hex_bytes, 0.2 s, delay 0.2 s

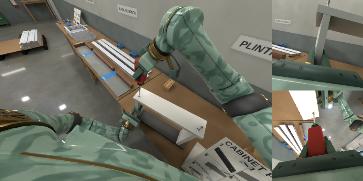R 11 253 303, -43 86 27, -56 -2 -83, 42. L 21 531 299, 52 -38 77, 83 0 -56, 18. Base. Head 21 51. Camera 676, 0 78 63, 100 0 0

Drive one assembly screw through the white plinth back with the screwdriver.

800800800800800800B64800800800800800800FFF800800800800800
